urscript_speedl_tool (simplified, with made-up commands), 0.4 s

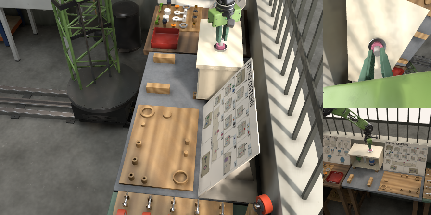R 214 782 1130, 0 100 0, -92 0 -38, 15. Base. Camera 1819, -1 71 70, 100 2 0

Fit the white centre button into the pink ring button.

speedl(in_tool([0.000, 0.000, 0.034, 0.00, 0.00, 0.00]), a=5)
rq_move(237)
set_base([0.000, 0.000, 0.000])
